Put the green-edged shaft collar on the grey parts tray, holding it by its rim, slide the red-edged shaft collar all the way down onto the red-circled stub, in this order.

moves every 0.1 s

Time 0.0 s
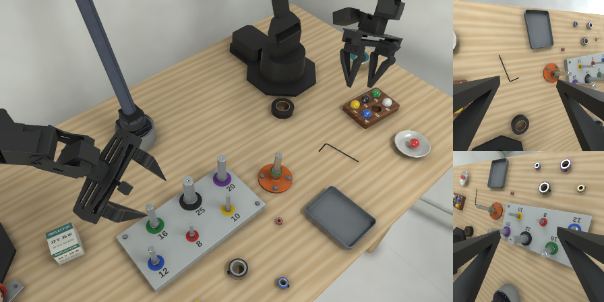C552 R471651343558581509454541421066 L574650414485587453415465461066

R502491500500500497500 L501494498498500499482
L497496497497502498500
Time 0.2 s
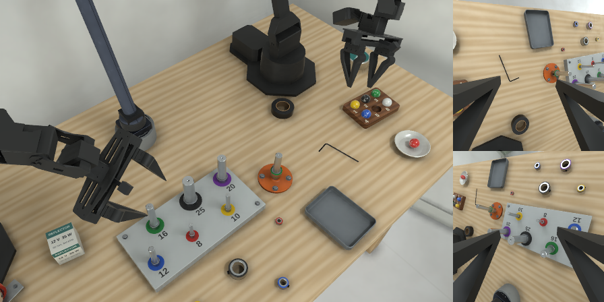C552 R471651343558581509454541421066 L574650414485587453415465461060

L492500494495506497500
L485505490492511495500
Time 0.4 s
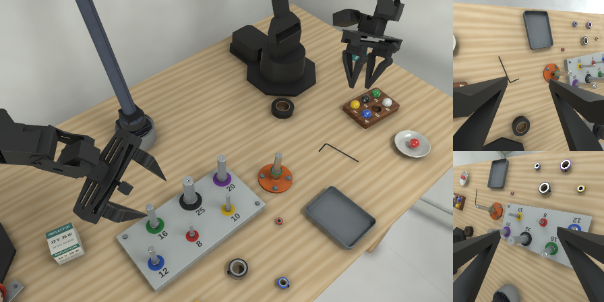C552 R471651343558581509455541421066 L573651413485587452413465464048

L478510487489516494500
L473514485488519493500
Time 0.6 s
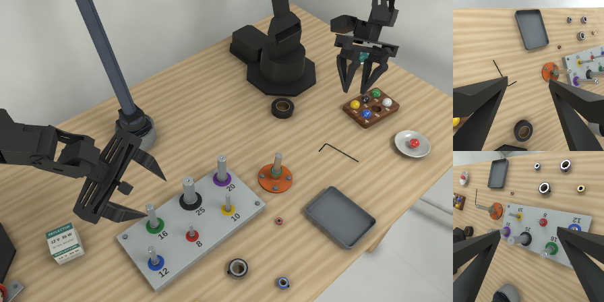C552 R471651343558581509455541421066 L571653412484585450410466471048

L471518484488521494500
L469518483488521494500
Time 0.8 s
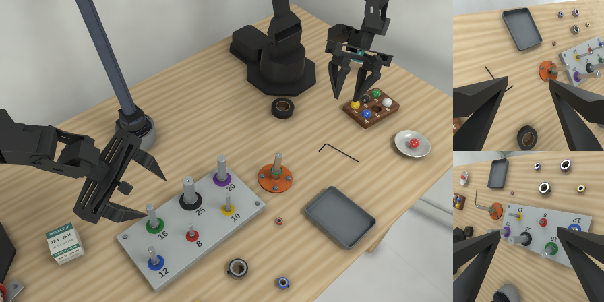C552 R471651343558581509455541421066 L566657409480582446406469488048

L469518482488521494500
L469519482488521494500
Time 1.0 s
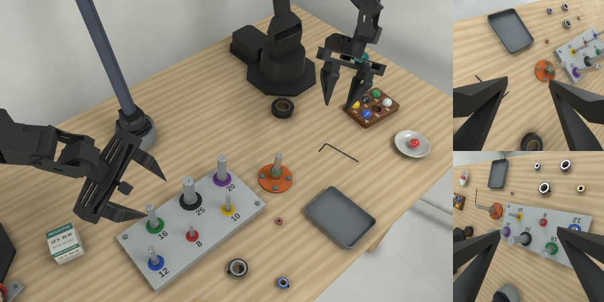C552 R471651343558581509455541421066 L562659407478580445404472497048

L469518483487521494500
L469518484487521494500
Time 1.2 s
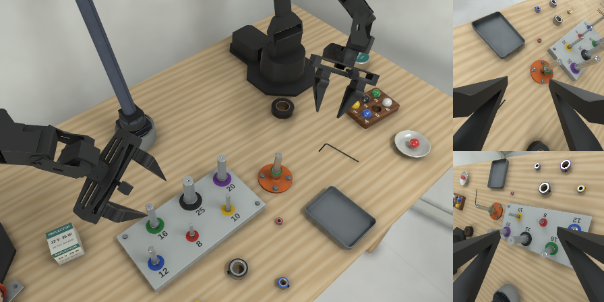C552 R471651343558581509455541421066 L557663404473577442404477514048

L469518484487520494500
L468518484488520494500
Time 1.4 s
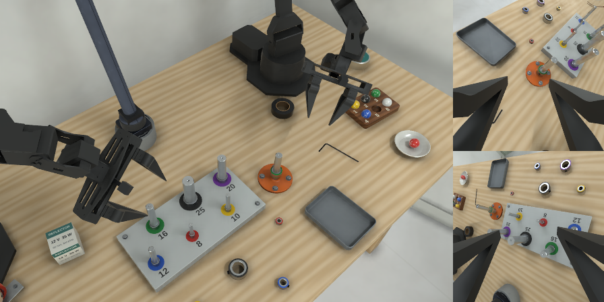C552 R471651343558581509455541421066 L553666402470575441405481524048

L468519483488520494500
L468519483488521494500
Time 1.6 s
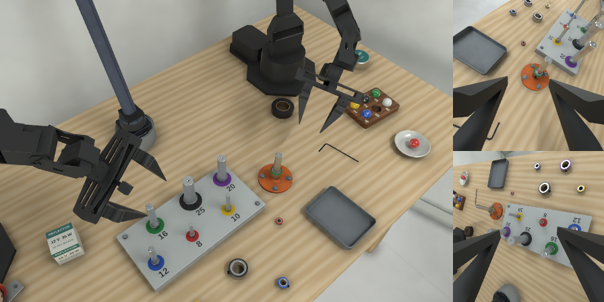C552 R471651343558581509455541421066 L547670399465571440409488539048

L469519483488521494500
L469520483489520494500
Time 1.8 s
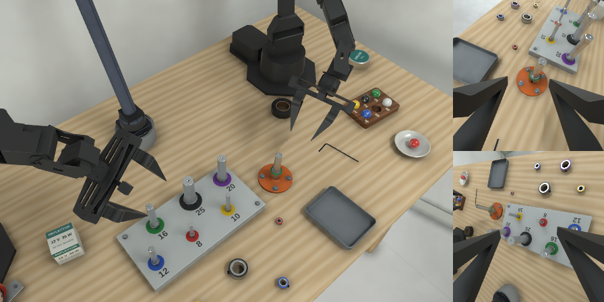C552 R471651343558581509455541421066 L542673396460569440414495551048

L470523483490518495500
L473525484492515496500
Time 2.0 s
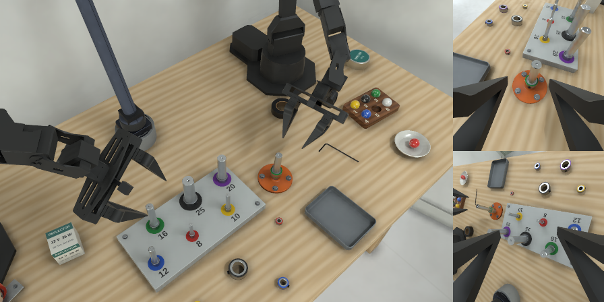C552 R471651343558581509455541421066 L538677394456567440420501560048

L479526486494509498500
L486522490
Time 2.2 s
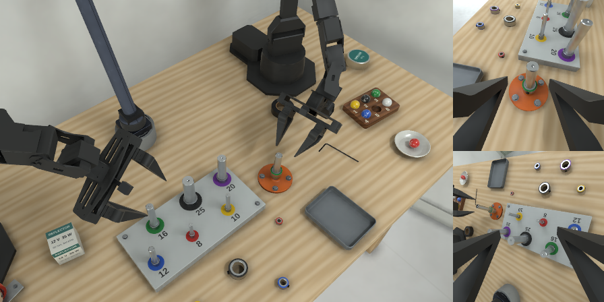C552 R471651343558581509455541421066 L535682392454566441424504564048

L491515493
L494508496499501501500
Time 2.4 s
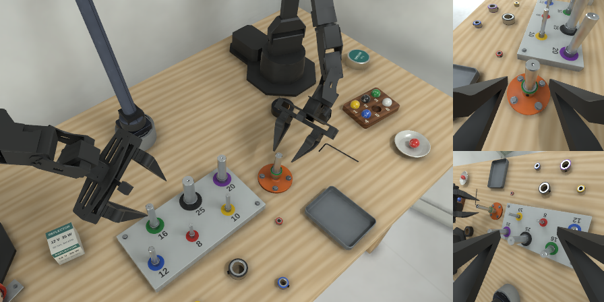C552 R471651343558581509455541421066 L534684391454566441423504564048

hold
hold
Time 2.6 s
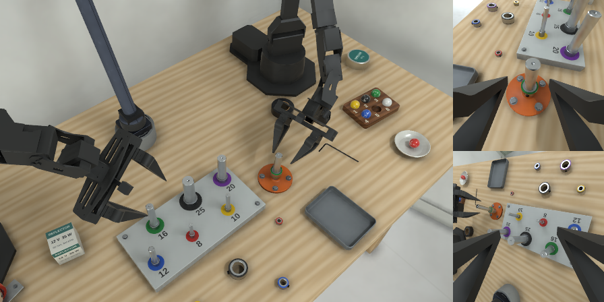C552 R471651343558581509455541421066 L534685391453566441424504565048

hold
L498499499500500500500
L496507498
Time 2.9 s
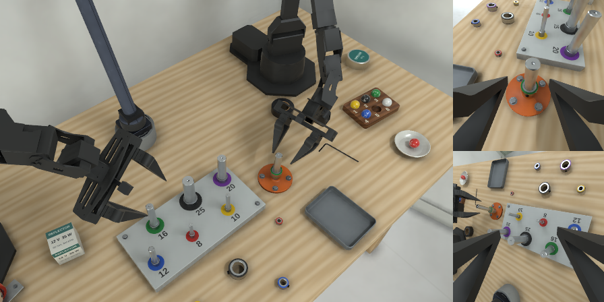C552 R471651343558581509455541421066 L534685391453566441424504565048

L495516496501500499500
L492522494501500499500
